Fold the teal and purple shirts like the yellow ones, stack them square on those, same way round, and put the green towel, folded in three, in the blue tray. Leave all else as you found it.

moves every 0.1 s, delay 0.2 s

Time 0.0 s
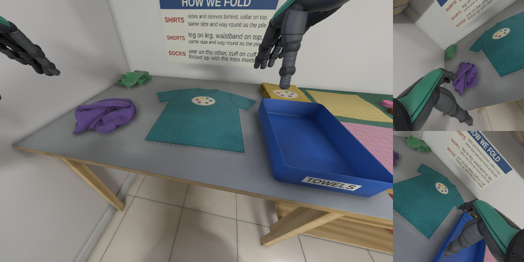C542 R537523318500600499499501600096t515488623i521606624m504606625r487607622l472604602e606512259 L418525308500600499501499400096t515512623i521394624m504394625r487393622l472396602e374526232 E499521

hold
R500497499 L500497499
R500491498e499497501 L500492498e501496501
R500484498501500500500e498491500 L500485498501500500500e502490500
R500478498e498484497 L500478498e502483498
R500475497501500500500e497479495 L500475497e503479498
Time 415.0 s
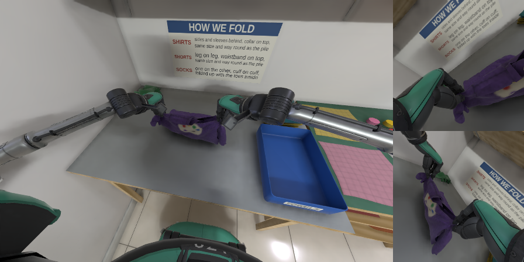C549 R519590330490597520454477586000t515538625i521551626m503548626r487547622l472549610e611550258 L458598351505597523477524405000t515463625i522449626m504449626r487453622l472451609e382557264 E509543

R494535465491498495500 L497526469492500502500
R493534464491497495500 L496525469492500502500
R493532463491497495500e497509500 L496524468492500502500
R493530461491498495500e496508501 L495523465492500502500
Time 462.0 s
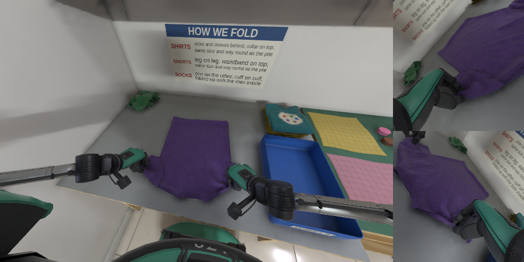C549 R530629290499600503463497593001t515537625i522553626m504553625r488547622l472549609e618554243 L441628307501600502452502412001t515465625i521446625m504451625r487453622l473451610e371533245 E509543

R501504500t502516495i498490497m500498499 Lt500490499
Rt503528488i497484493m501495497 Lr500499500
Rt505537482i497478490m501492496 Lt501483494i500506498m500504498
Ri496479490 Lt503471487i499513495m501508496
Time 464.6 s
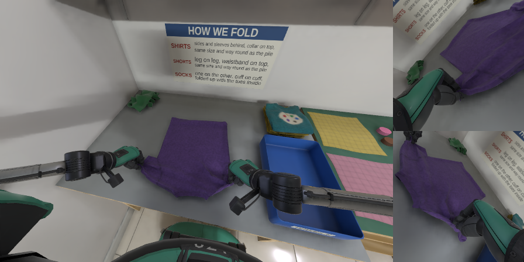C549 R530619290500600498463502593000t513551621i522546624m504552625r488547622l472549609e619548244 L436624306501600502452502412000t515457625i516444626m502453625r487453622l473451610e371528239 E509543

hold
hold
hold
hold
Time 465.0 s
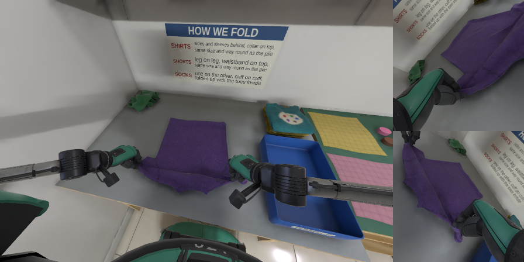C549 R530615290501600497463503593000t512550621i521546624m504552626r488547622l472549609e619547244 L435623306501600502452502412000t515457625i516444626m502453625r487453622l473451610e371527238 E509543

hold
L500500501
hold
hold
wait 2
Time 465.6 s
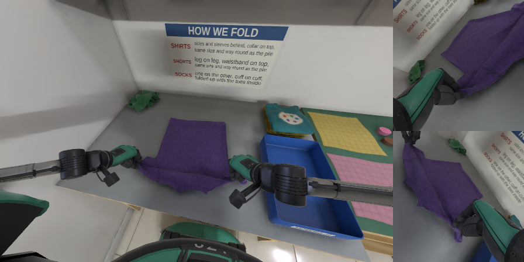C549 R530615290501600497463503593000t512550621i521546624m504552626r488547622l472549609e619547244 L435623306501600502452502412000t516457625i516444626m502453625r487453622l473451610e371527238 E509543

hold
R499503499 L499501499
R498508499 L498503498
R496514498 L497505497
R495517497 L497506496
R493518495499500500500 L497505496498500501500
R492517495 L497504496497500502500
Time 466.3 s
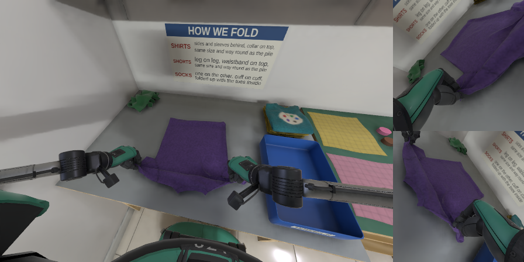C549 R529619290501600497463503593000t512550621i521546624m504552626r488547622l472549609e618550246 L434625306501600502452502412000t516457625i517444626m502453625r487453622l473451610e370527238 E509543

R492514496499500499500 L498503496496500502500
R494510497 L499503497
R497505497 L500502498498500501500
hold
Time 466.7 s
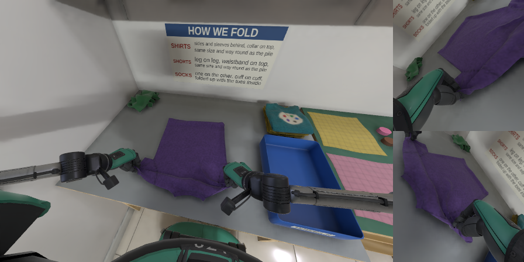C549 R526625288502600496463505593000t512550621i521546624m504552626r488547622l472549609e615554249 L433626304499600498452498412000t516457625i517444626m502453625r487453622l473451610e371527239 E509543

R500500499 L500499500
hold
hold
Rt506519490i498488494m501493496r500502500l499502501 Lt503470485i503518492m502505496r500497500l499498500
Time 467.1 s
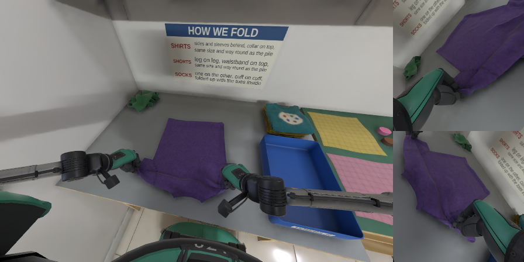C549 R525626287502600496463505593000t512550621i521546624m504552626r488547622l472549609e615554249 L433626304498600497452496412000t516457625i517444626m502453625r487453622l473451610e371528239 E509543

Rt504500498i500503499m500504498r500507500l498509501 L500500500t501490495i503505497m501494499r500489501l498489501
Rt502477503i500520501m500513500r499522500l499519501 Lt499515500i504487500m500481501r500481501l499478501
Rt502471503i499526501m500516500r499524500l500521500 Lt499519500i503486500m501477501r500481500l500476500
Rt503469504i499527502r500518500 Lt498526500i502483500m502480500r501487499l502484499
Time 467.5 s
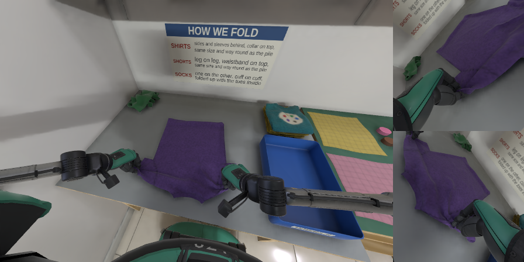C549 R525626287502600496463505593000t512550620i522549623m504557624r487555622l471558610e615554249 L433627304498600497452496412000t517457624i519442625m503446625r487444623l471440611e371528239 E509543

Rt501483501i499513500m500510500r501508500l501508499 Lt499515500i501491500r500492499
Rt500494500i500504500l501505499 Lt500506500m501496500r500493499
Lr500495500
Li500501500
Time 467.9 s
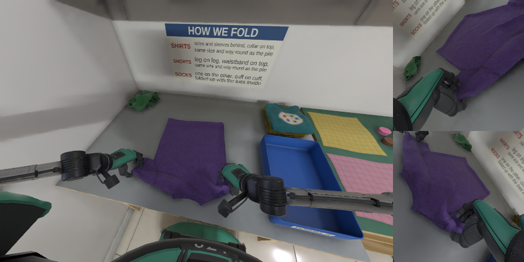C549 R525626287502600496463505593038t515520624i521574625m504572625r488573622l472574609e615554249 L433627304498600497452496412039t515480625i521426625m505426625r487429622l473424610e371528239 E509543

hold
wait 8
R500496499499500500500 L499496499500501500500
R501490498498498500500 L498490496499502501500
R501479503498496500500e504484502 L500479498499504501500
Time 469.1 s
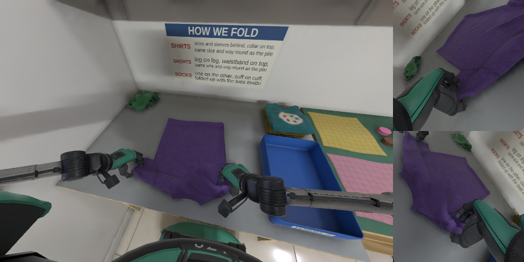C549 R525626287502600495463505593038t515520624i521574625m504573625r488573622l472576609e615554249 L433626304498600497452496412038t515480625i521427625m504426626r488426622l473424610e371527239 E509543

R501467512500493500500e504477504 L503468504499507500500
R496460520501491500500 L508461514500511499500
R491462524502489501500 L511463524501514499500
R484467524502488501500 L514467535501515499500
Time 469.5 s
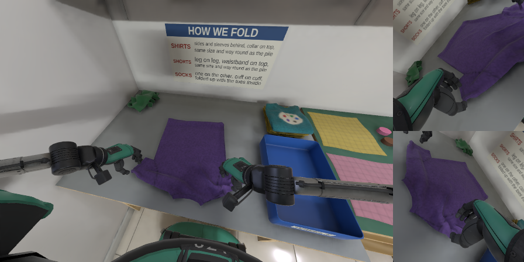C549 R525614291503600495455506589038t515520624i521573625m504573625r488573622l472576609e616547250 L434615305497600496444496417038t515480625i521427625m504426626r488426622l473424610e371522236 E509543

R478472524503488502500 L515472543501515498500
R473478522503488502500 L517477547502515498500
R471486519502489502500 L518484548502515498500
R469493514502489501500e480498526 L519491547501515499500
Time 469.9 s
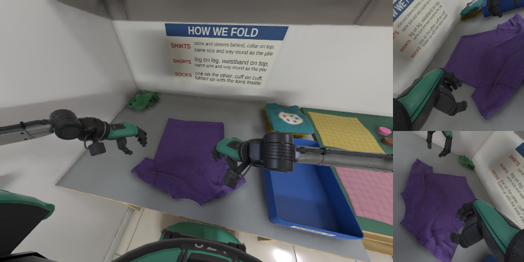C549 R517603301501600499441502581038t515520624i521574625m504573625r488573622l472576609e613542257 L440603321499600499428498430038t515480625i521427625m504426626r488426622l473424610e371529245 E509543

R466497512501489501500e476498528 L518497547501516499500
R462499511501489500500e472499529 L518499547501516500500
R460500510500490500500e469501529 L518500547500516500500
R463500508500491500500e471501524 L517499542500514500500
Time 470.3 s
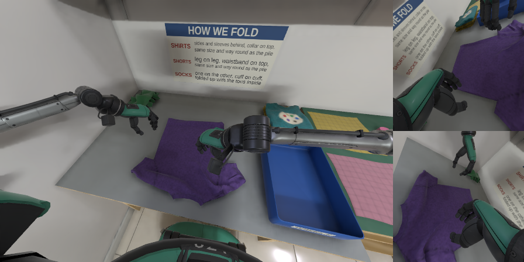C549 R503601306500600500429500571038t515520624i521573625m504573625r488573622l472576609e603541269 L447601341500600500415500448038t515480625i521427625m504426626r488426622l473424610e378544263 E509543

R471500506500492501500 L514500533501511500500
R482498505501495501500 L509498521502507500500
R492500501 L504499509
hold
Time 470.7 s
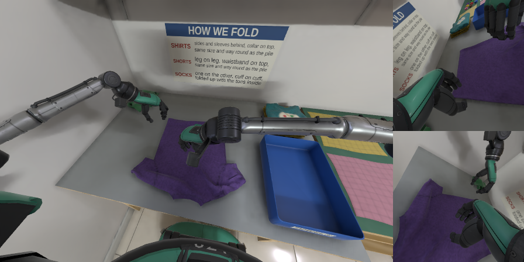C549 R491601309500600500422500562038t515520624i521574625m504573625r488573622l472576609e593541276 L453601354500600500407500463038t515480625i521427625m504426626r488426622l473424610e388552276 E509543

L500500500500500500500
L500500499
hold
R499500500 L500500500
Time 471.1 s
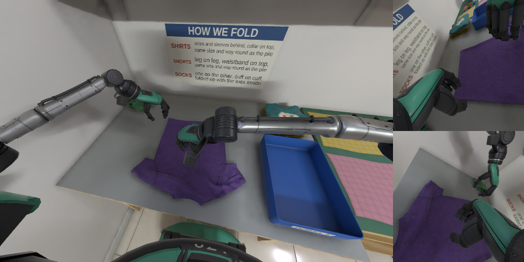C549 R491601309500600500422500562038t515520624i521574625m504573625r488573622l472576609e593542277 L453601355500600500407500463038t515480625i521427625m504426626r488426622l473424610e389553277 E509543

R492501499500499500500 L501502503501501501500
R483503498500498500500 L502505507501503501500
R471505497500497500500 L503508512502504501500
R462506497500496500500 L504510516503505500500
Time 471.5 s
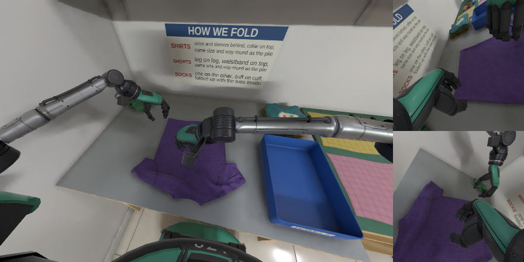C549 R487602309500600500421500561038t515520624i521573625m504573625r488573622l472576609e590543278 L454602357500600501406500465038t515480625i521427625m504426626r488426622l473424610e390553278 E509543

R457507497500496500500e461505517 L505511518503506501500
R456507496500496500500e460504515 L506511518503506501500e516504515
R457507496500496500500e460505512 L506512517503506501500
R458508496500496500500e461508509 L506511517504506501500
